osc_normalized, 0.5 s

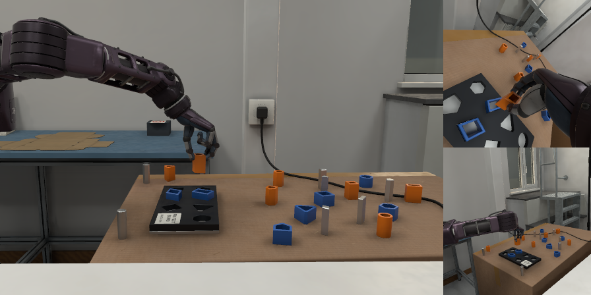R 532 -323 128, 0 0 -100, 99 -14 0, 20, tips 12 21 105, 20 53 106, 5 54 105, -9 35 48, -18 35 44. Base. Camera 214 -1187 321, 39 90 -19, 92 -40 1

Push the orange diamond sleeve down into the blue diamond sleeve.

[0.000, -0.005, 0.000, 0.000, 0.000, 0.000, 0.88, 0.000, 0.000, 0.000, 0.000, 0.000, 0.000, 0.000, 0.000, 0.000, 0.000, 0.000, 0.000, 0.000, 0.000, 0.000, -0.099, 0.289, -0.007]
